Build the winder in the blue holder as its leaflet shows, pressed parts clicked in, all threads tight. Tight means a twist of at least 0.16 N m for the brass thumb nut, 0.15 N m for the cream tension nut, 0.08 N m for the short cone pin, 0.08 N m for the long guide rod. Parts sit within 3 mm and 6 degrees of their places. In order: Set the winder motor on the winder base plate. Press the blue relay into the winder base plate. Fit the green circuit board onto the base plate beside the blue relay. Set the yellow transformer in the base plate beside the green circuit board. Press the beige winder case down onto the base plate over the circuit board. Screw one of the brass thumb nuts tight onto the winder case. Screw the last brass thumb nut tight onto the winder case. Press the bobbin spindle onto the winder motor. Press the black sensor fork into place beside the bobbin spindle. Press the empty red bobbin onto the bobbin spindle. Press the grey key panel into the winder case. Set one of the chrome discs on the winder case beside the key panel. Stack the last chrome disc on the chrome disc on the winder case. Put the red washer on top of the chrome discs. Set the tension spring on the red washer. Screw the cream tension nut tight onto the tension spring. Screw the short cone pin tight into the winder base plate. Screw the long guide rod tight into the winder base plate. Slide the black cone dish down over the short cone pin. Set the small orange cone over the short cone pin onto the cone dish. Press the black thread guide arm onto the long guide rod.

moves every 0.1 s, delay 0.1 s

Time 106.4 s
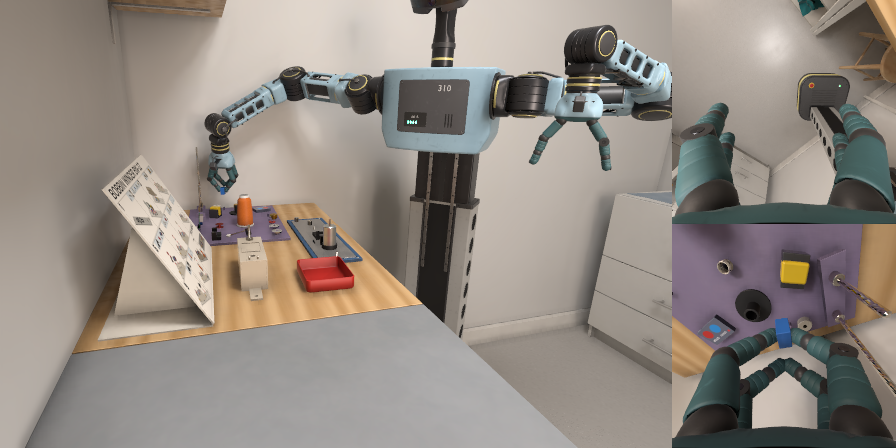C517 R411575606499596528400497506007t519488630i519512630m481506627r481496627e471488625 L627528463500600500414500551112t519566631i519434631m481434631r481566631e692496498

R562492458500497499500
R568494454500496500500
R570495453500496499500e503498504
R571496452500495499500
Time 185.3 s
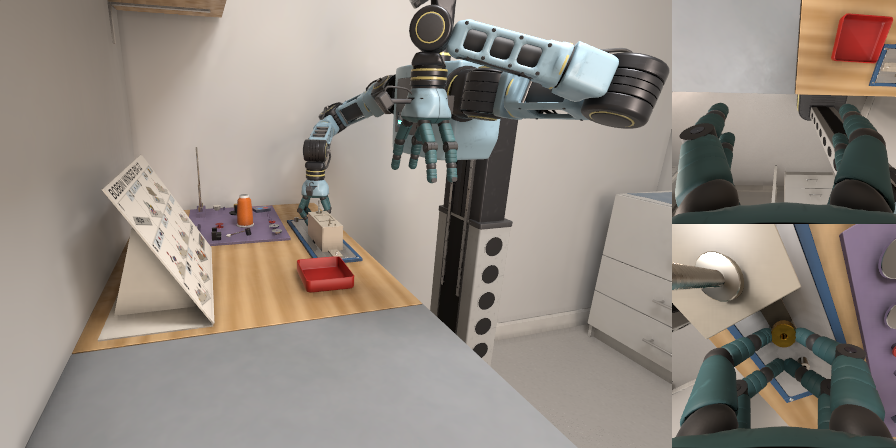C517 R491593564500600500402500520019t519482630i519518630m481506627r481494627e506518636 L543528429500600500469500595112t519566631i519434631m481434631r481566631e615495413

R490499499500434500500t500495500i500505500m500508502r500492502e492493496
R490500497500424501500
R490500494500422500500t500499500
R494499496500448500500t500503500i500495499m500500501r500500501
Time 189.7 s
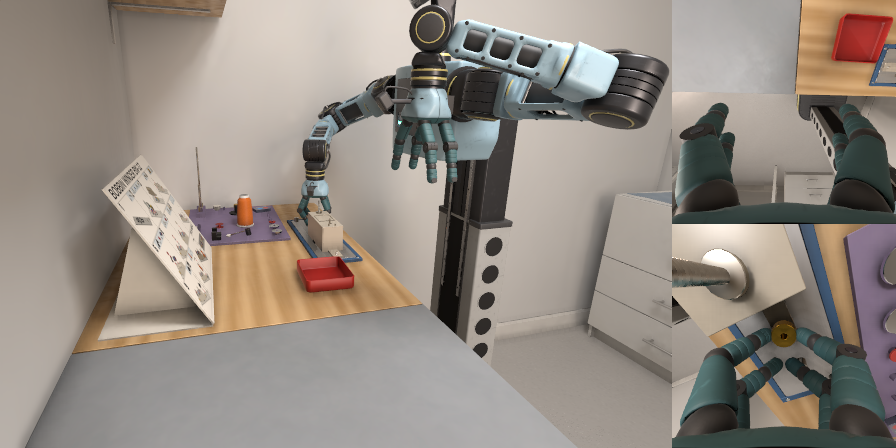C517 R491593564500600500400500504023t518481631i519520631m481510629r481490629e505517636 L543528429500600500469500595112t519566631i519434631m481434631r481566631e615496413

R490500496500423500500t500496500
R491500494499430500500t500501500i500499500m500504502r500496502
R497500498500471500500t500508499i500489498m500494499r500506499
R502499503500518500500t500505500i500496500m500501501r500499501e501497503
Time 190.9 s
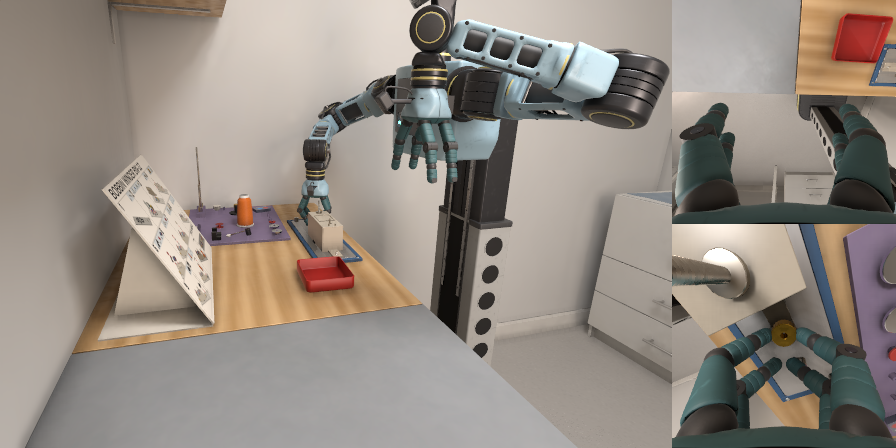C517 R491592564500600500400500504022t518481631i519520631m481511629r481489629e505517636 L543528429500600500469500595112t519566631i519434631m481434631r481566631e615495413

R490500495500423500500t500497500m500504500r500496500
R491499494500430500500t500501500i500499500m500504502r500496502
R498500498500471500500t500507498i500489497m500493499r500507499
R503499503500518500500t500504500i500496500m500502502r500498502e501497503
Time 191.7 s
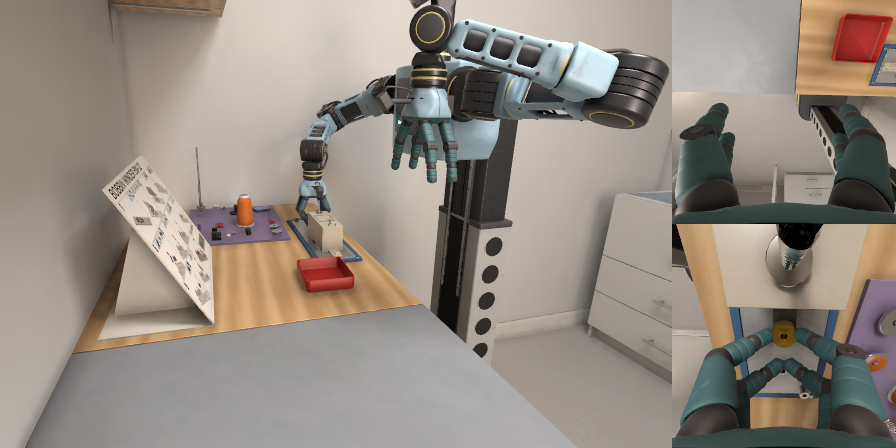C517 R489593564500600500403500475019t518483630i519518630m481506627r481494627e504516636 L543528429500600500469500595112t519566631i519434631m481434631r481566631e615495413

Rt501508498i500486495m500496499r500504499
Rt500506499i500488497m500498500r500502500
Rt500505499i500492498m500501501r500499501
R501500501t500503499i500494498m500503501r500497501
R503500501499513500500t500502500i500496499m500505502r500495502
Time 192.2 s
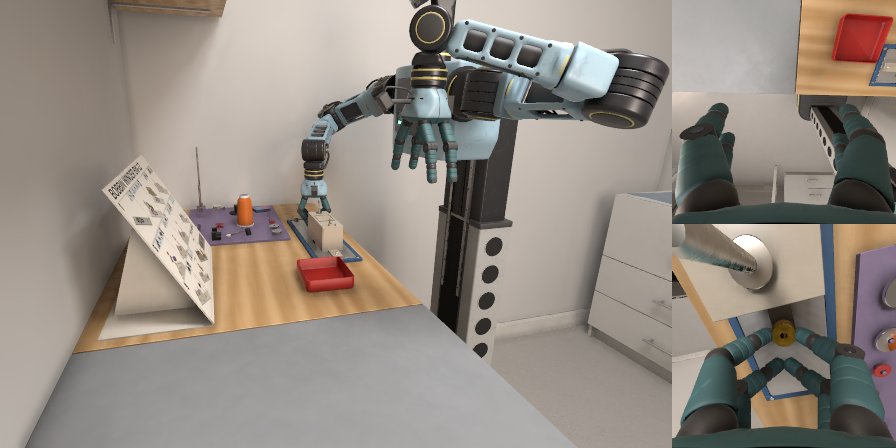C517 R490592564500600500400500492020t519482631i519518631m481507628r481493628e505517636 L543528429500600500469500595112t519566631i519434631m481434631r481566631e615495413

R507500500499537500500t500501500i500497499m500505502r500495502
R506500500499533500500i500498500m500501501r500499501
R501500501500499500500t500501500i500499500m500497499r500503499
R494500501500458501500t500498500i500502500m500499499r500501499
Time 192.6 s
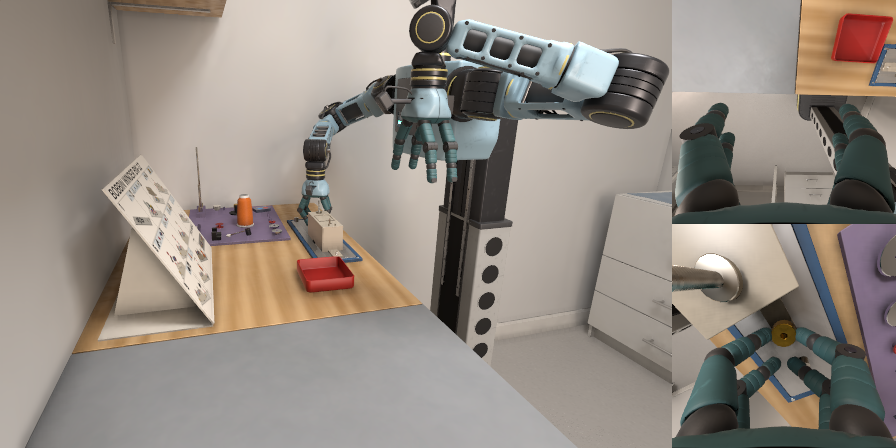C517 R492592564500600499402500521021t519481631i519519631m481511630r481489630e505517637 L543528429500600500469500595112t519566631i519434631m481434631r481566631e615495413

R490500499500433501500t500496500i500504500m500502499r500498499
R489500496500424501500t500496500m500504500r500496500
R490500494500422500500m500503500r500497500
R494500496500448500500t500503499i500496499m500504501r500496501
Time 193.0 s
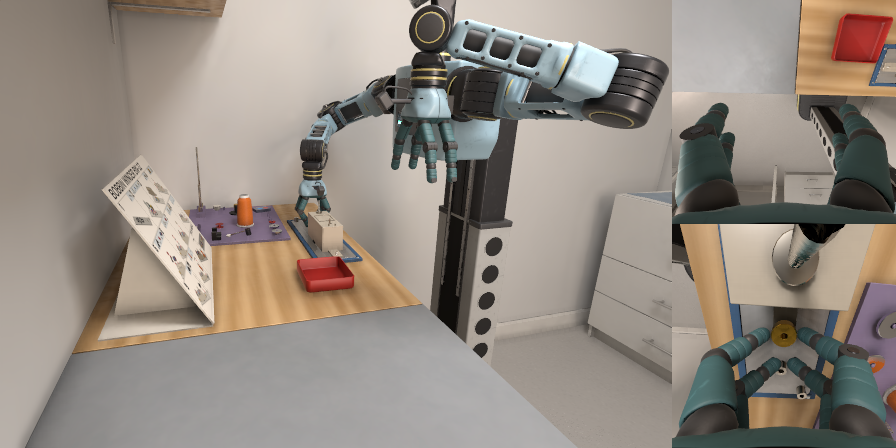C517 R488593563500600499412499453029t519478631i519522631m481512629r481488629e504517636 L543528429500600500469500595112t519566631i519434631m481434631r481566631e615495413

R500499501500495500500t500509497i500487496m500494498r500506498
R506499505500540500500t500503499i500495498m500500501r500500501e503498504
R510499506500567500500t500509497i500485494m500487495r500513495
R512500505500576500500t500512495i500479491m500484492r500516492
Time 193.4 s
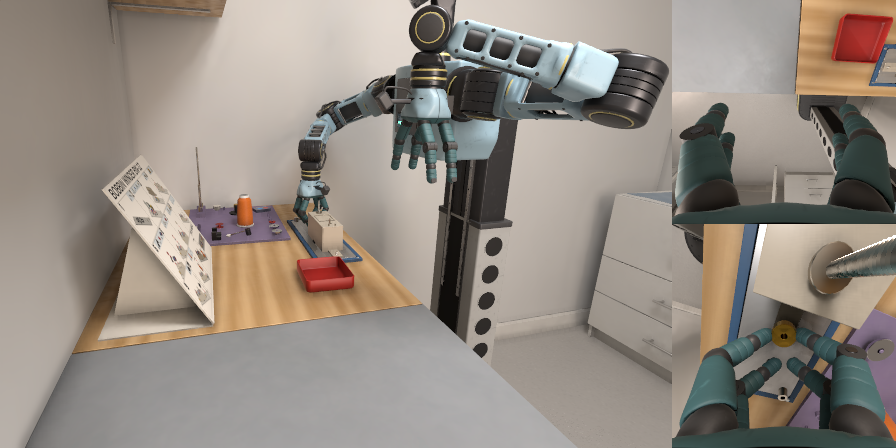C517 R488593563500600500415500448021t519481630i519519630m481511629r481489629e503516635 L543528429500600500469500595112t519566631i519434631m481434631r481566631e615495413

R513500503500578500500t500511496i500481492m500485493r500515493
R509500501500552500500t500505498i500491497m500496498r500504498
R502499501500505500500t500499500i500501500m500503501r500497501
R495499500500460500500t500497500i500503500m500505501r500495501
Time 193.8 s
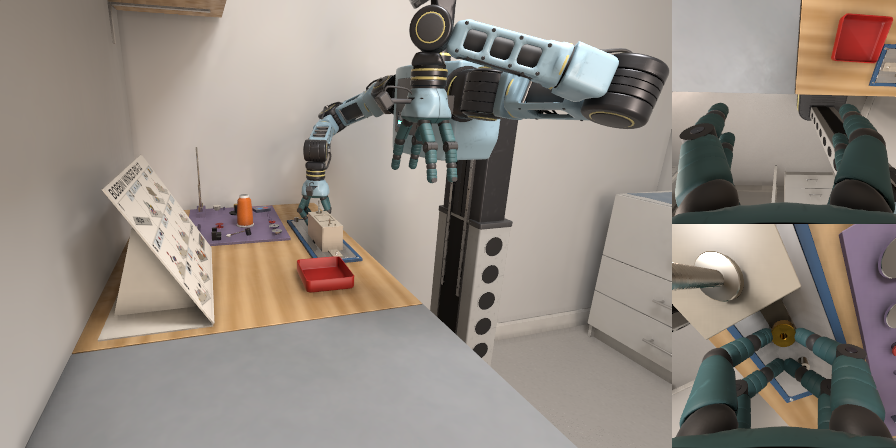C517 R491593564500600500402500520019t519482629i519518630m481506627r481494627e505517636 L543528429500600500469500595112t519566631i519434631m481434631r481566631e615495413

R490499499500433500500t500497500i500503500m500506501r500494501
R489500497500424500500i500502500m500504501r500496501
R490500494500422500500
R495500496500449500500t500502502i500502501m500507503r500493503
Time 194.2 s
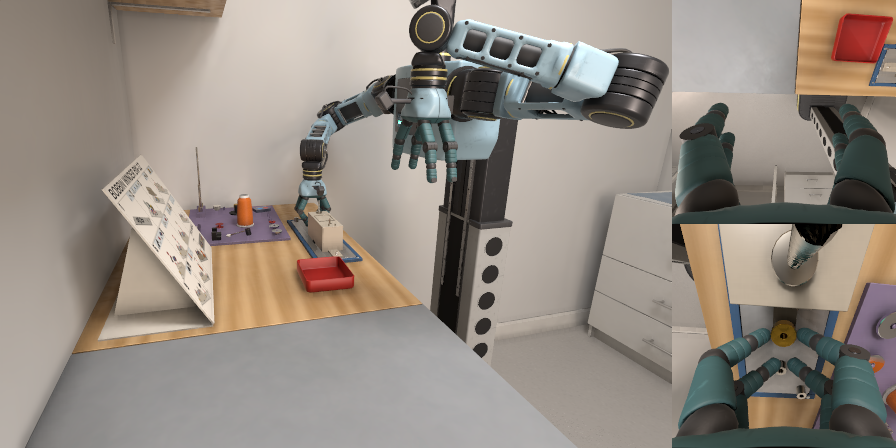C517 R489593563500600500407500463026t519479629i519521630m481511628r481489628e504516636 L543528429500600500469500595112t519566631i519434631m481434631r481566631e615495413

R500499500500496500500t500502502
R506500505500540500500t500502501m500505502r500495502
R510500506500566500500i500496499m500498499r500502499
R512500505500575500500t500507497i500487496m500489496r500511496e505500506
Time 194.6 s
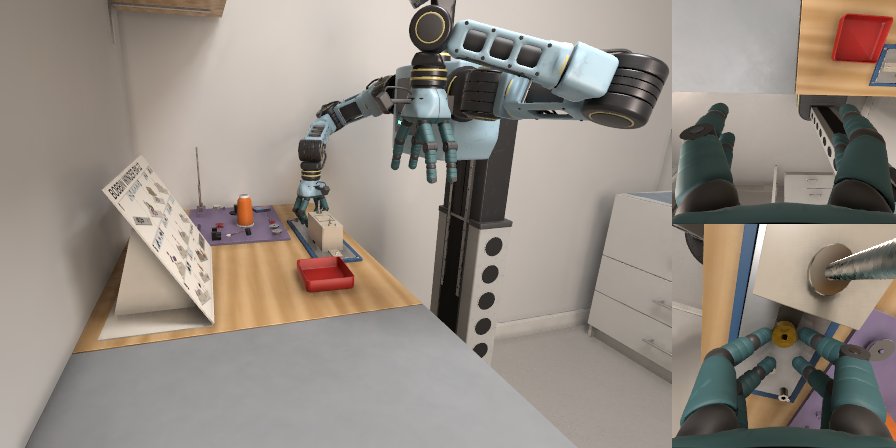C517 R488593563500600500414500448026t519481631i519523631m481517631r481483631e503517635 L543528429500600500469500595112t519566631i519434631m481434631r481566631e615495413

R513500503500578500500t500501500i500499500m500499500r500501500
R508499501500552500500m500503501r500497501
R501499501500505500500t500498501i500502501m500508502r500492502
R494499500500460500500t500497500i500502500m500508501r500492501
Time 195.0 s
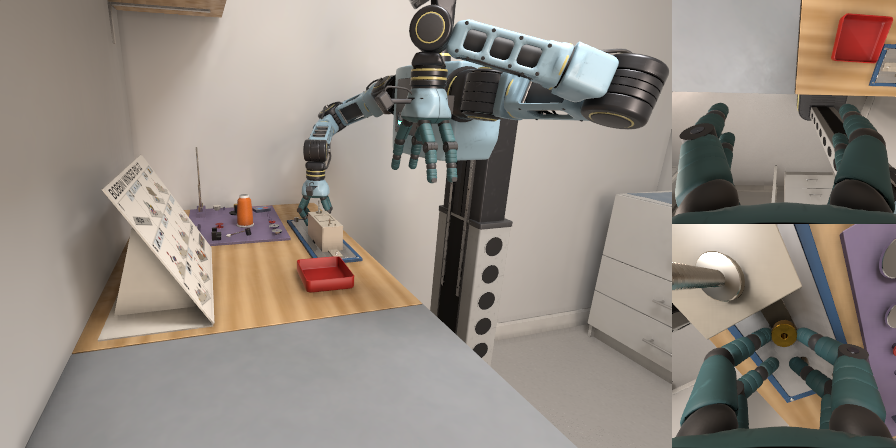C517 R492593564500600500402500520023t519481631i519520631m481515630r481485630e505517636 L543528429500600500469500595112t519566631i519434631m481434631r481566631e615496413

R490500499500434500500t500497500m500507501r500493501
R489500497500424500500
R490500495500422500500i500501500
R494499496499448500500t500504499i500496499m500495499r500505499
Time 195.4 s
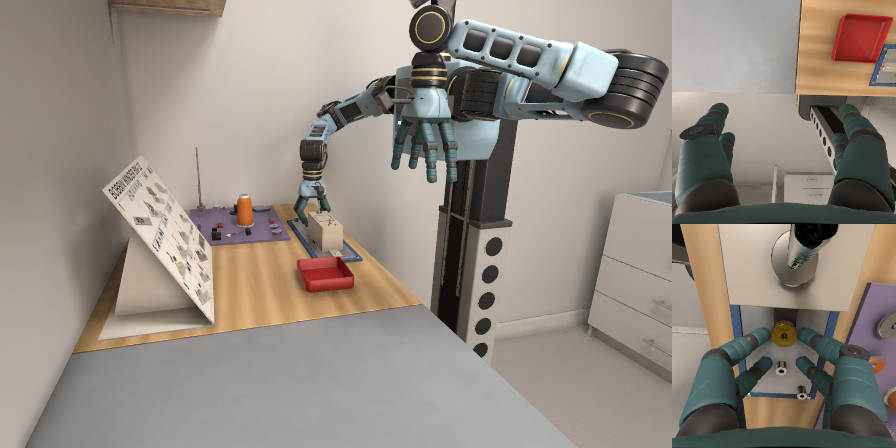C517 R488593563500600500412500453028t519478631i519522631m481522631r481478631e504516636 L543528429500600500469500595112t519566631i519434631m481434631r481566631e615496413

R500500500500495500500t500514495i500481493m500479492r500521492
R506500504500540500500t500503500i500497501m500496500r500504500
R510500506500567500500t500505499i500493498m500494498r500506498
R512499505500576500500t500513496i500481493m500488495r500512495
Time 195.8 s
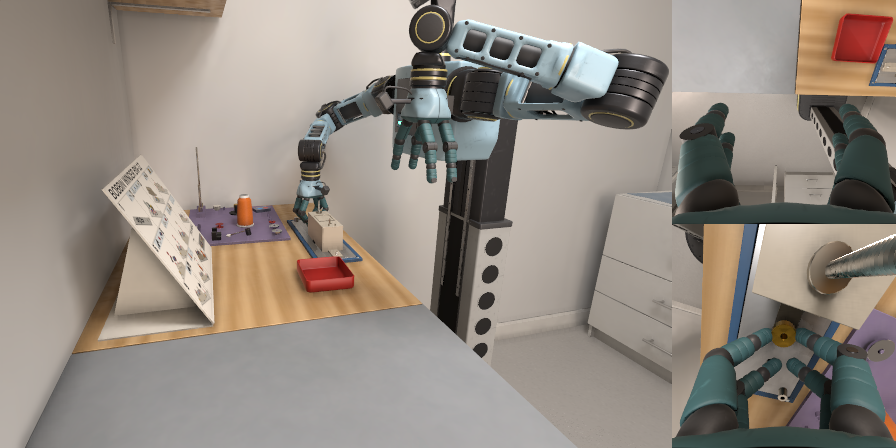C517 R488593563500600500420500440020t518482630i519518630m481510628r481490628e503516635 L543528429500600500469500595112t519566631i519434631m481434631r481566631e615496413

R513499503500578500500t500516493i500475488m500481490r500519490
R509499501500552500500t500508497i500488496m500493497r500507497
R501500501500505501500t500499500i500501500m500506502r500494502
R494499501500460501500t500496501i500503501m500509503r500491503e496494498
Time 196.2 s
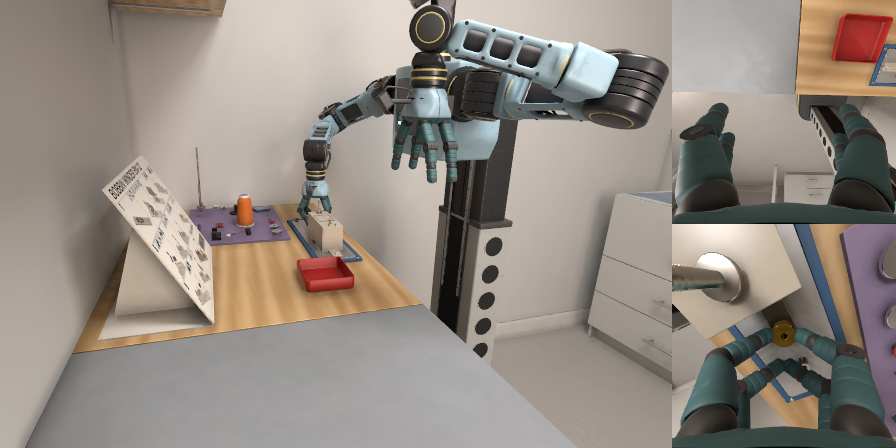C517 R492593564500600500402500520019t518483630i519518630m481506626r481494626e505518636 L543528429500600500469500595112t519566631i519434631m481434631r481566631e615496413

R490499499500433500500t500496500i500504500m500509502r500491502
R490499497500424500500
R490500494500422500500
R494500496500449500500t500502500i500496499m500500501r500500501
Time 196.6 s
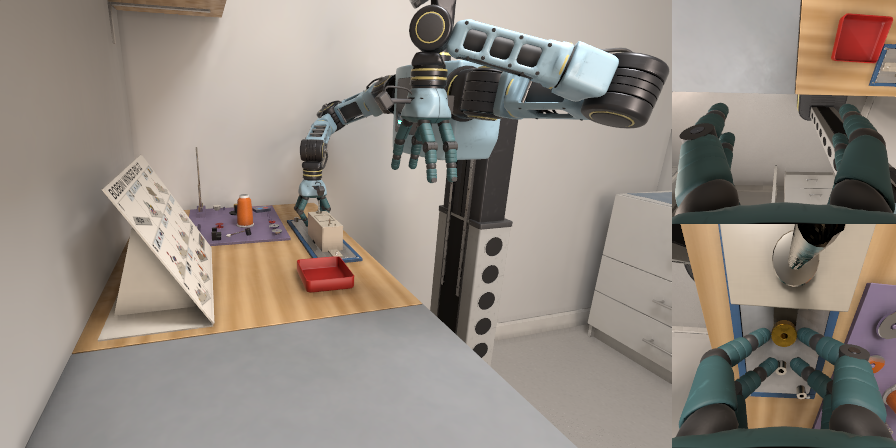C517 R488593563500600500412500453027t518479630i519522630m481515629r481485629e504516636 L543528429500600500469500595112t519566631i519434631m481434631r481566631e615495413

R500500501500496500500t500513496i500480493m500485495r500515495
R506500505500540500500t500503501i500497501m500502502r500498502
R510499506500566500500t500504499i500493498m500496499r500504499
R510499505500562500500t500512495i500480492m500488494r500512494
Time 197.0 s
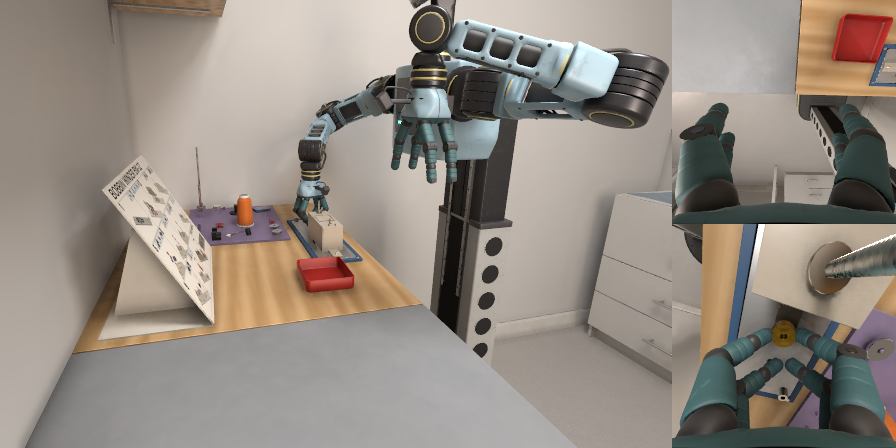C517 R488593563500600500415500448021t518481631i519519630m481510628r481490628e503516635 L543528429500600500469500595112t519566631i519434631m481434631r481566631e615495413

R507500503500541500500t500515493i500475488m500481490r500519490
Rt500510496i500481492m500490495r500510495
Rt500510497i500483494m500493498r500507498
Rt500509498i500485495m500495499r500505499
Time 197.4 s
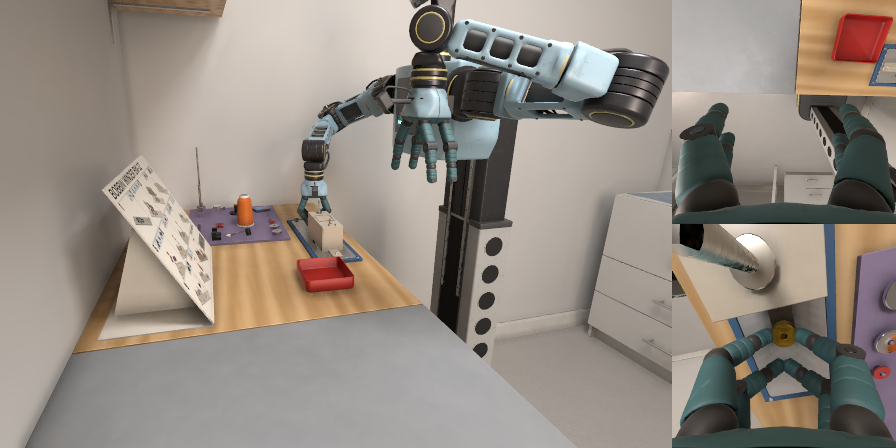C517 R490593564500600500400500491018t518483630i519517630m481506626r481494626e505517636 L543528429500600500469500595112t519566631i519434631m481434631r481566631e615495413

Rt500508498i500487495m500497499r500503499
R501499501499504500500t500505499i500491497m500500501r500500501
R505499501500525500500t500503499i500493498m500503501r500497501
R507499501500541500500t500502500i500496499
R504499501500519500500t500501500i500498500m500500499r500500499
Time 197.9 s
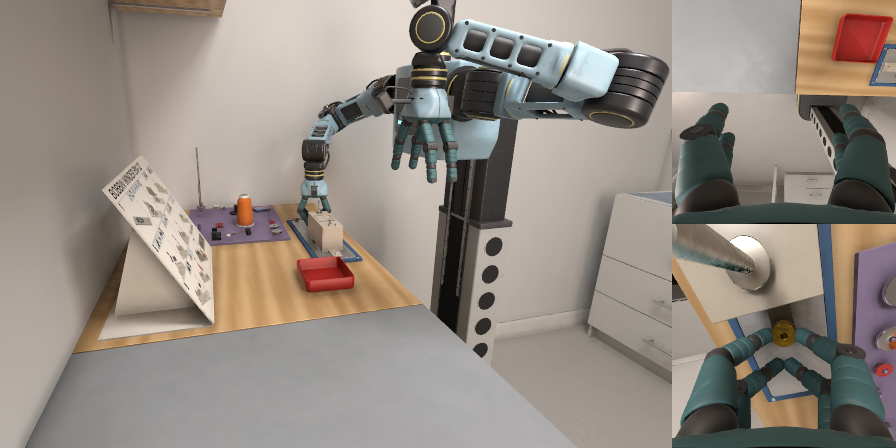C517 R490593564500600500400500498020t518482630i519518630m481507628r481493628e505517636 L543528429500600500469500595112t519566631i519434631m481434631r481566631e615495413

R498499501500479500500t500500499i500501500
R492500500500443500500t500498500i500503500m500501500r500499500
R489500498500427500500t500496499i500504499m500503500r500497500e491493495
R489500495500423500500t500497500
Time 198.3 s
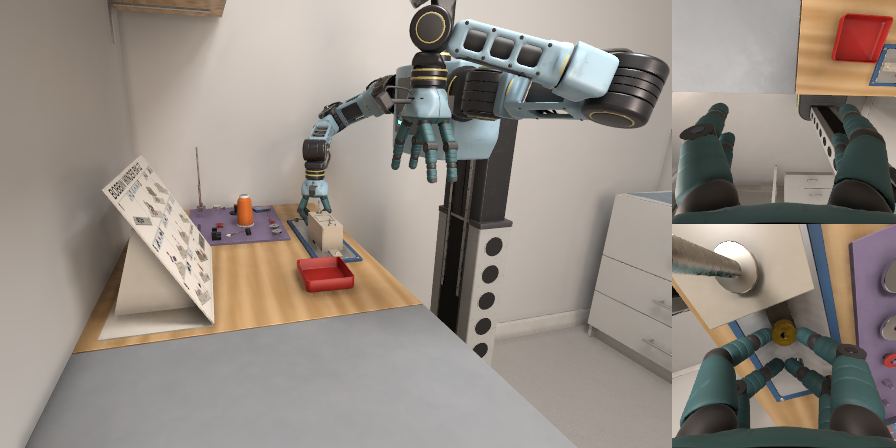C517 R490592564500600500400500495023t518481630i519520631m481508628r481492628e505517636 L543528429500600500469500595112t519566631i519434631m481434631r481566631e615495413

R491499495500430500500t500500501i500501500m500509503r500491503
R497499498500471500500t500507499i500488498m500497500r500503500
R503499503500519500500t500503501i500497501m500506503r500494503
R509500506500557500500t500502500i500497501r500495502
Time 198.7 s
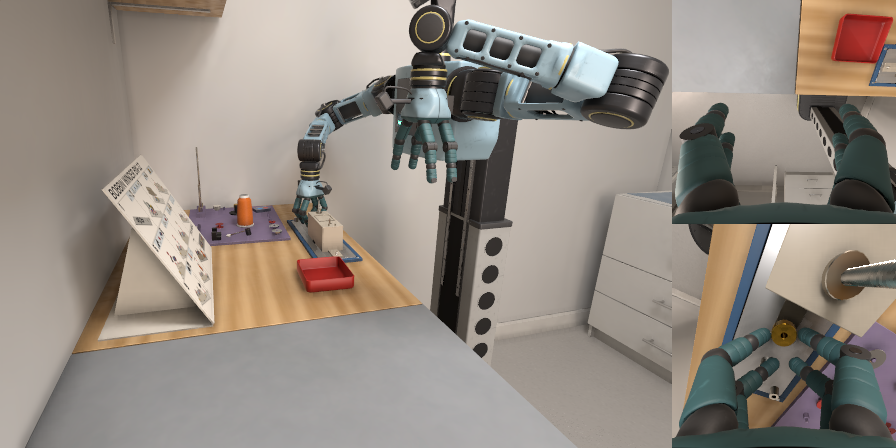C517 R487592562500600500431500428024t518480631i519521630m481513629r481487629e502516634 L543528429500600500469500595112t519566631i519434631m481434631r481566631e615496413

R511500506500573500500t500508497i500488496m500490496r500510496
R512500504500577500500t500516493i500476489m500477489r500523489
R512500502500570500500t500511496i500482493m500484493r500516493
R505499501500529500500t500503499i500495498m500503501r500497501
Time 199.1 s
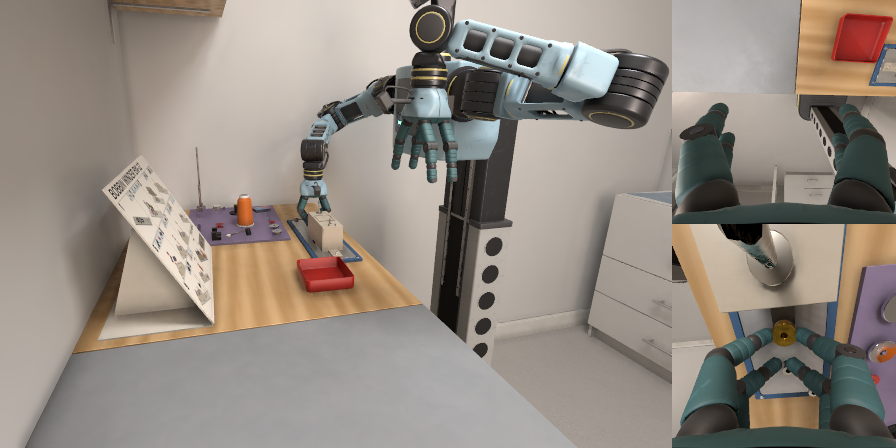C517 R490593564500600500401500489019t518483630i519518631m481506627r481494627e505517636 L543528429500600500469500595112t519566631i519434631m481434631r481566631e615496413

R498499501500481500500t500497501i500503501m500511504r500489504
R492499500499444500500t500495501i500505501m500512503r500488503
R489500498499427500500m500511502r500489502
R490500496500423501500i500503500m500507501r500492501
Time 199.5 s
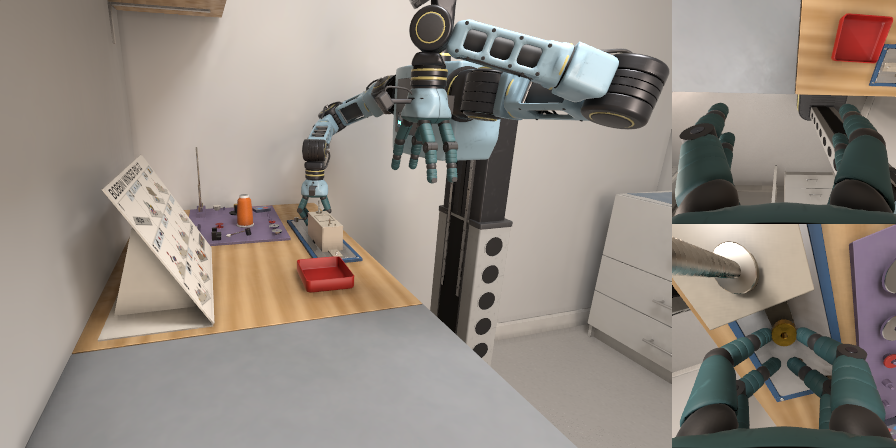C517 R490592564500600500400500495024t518480631i519520631m481513630r481487630e505517636 L543528429500600500469500595112t519566631i519434631m481434631r481566631e615495413

R491500494500430501500t500501500i500499500m500501501r500499501
R497499498500471500500t500507498i500489497m500490498r500510498e495497496
R503499503500519500500t500504500i500495500m500499500r500502500
R508499506500556500500t500509497i500486495m500487495r500513495
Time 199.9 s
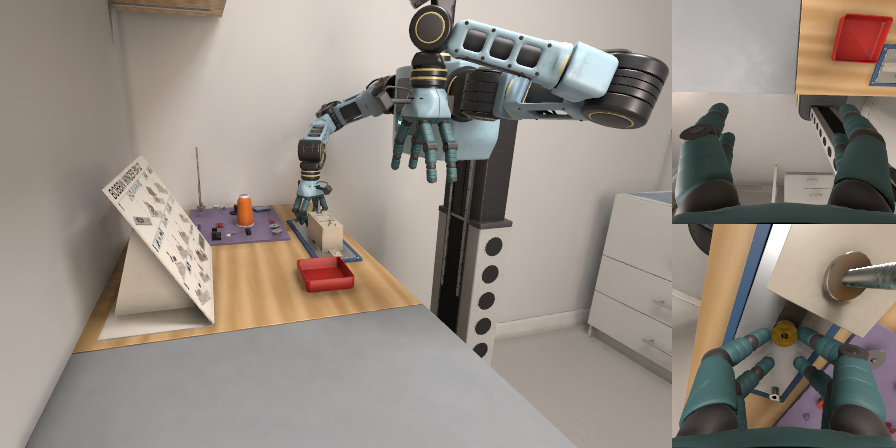C517 R487593562500600500430500428024t518480631i519520631m481517631r481483631e503516635 L543528429500600500469500595112t519566631i519434631m481434631r481566631e615496413

R511500506500573500500t500512496i500481492m500484493r500515493
R512500504500577500500t500509497i500484494m500488495r500512495
R512500502500570500500t500507498i500489496m500496499r500504499
R505499501500529500500t500502499i500497499m500502501r500498501
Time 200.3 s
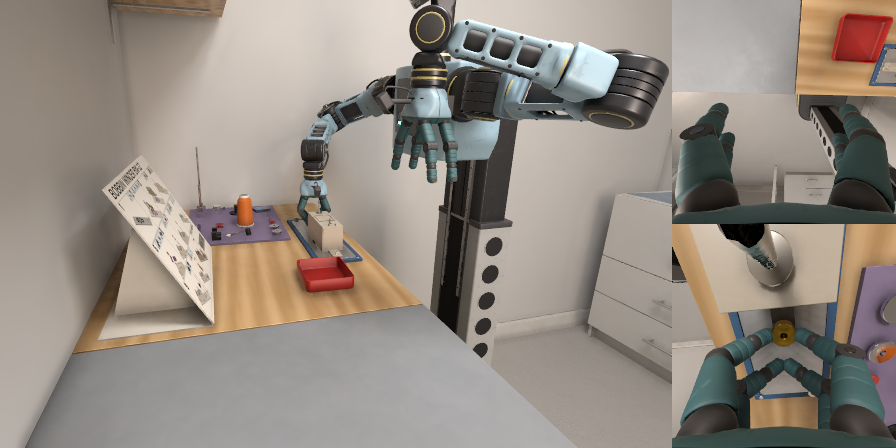C517 R490593564500600500402500479019t518483630i519518630m481506627r481494627e505517636 L543528429500600500469500595112t519566631i519434631m481434631r481566631e615496413

R498499501500481500500t500499500i500502500m500505501r500496501
R492500500500444500500t500497500i500504500m500507501r500494501
R490500499500428500500t500497500m500506501r500494501
R490500496500423500500
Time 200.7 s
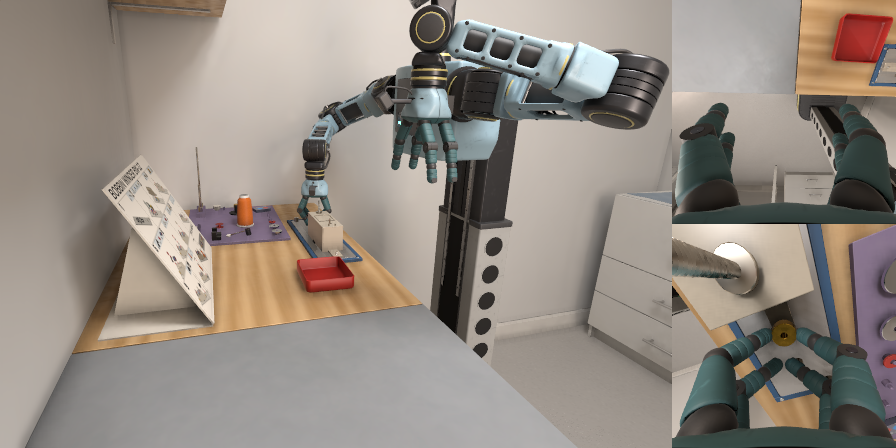C517 R490592564500600500400500495023t518481630i519520631m481510628r481490628e505517636 L543528429500600500469500595112t519566631i519434631m481434631r481566631e615496413

R491499494500430500500t500503501i500497501m500506503r500494503e491495493
R497499498500471500500t500508498i500487496m500492498r500508498
R502499502500519500500t500518493i500472488m500477489r500523489
R508500506500556500500t500503500i500495499m500498500r500502500
